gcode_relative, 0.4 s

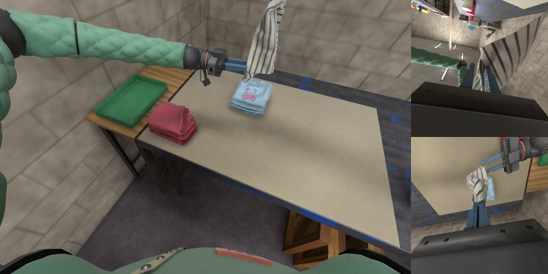R 746 -195 1387, 13 -6 -99, 41 91 0, 2. L 732 -138 1172, -27 -96 0, 96 -27 0, 22. Base. Head 0 52. Camera 142 -2 1521, 61 0 -79, 0 -100 0

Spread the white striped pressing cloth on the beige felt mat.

T1 G91 G1 X0.0 Y0.0 Z0.0 A0.0 B0.0 C0.0 S4.5
T2 G91 G1 X-2.4 Y-6.7 Z-0.6
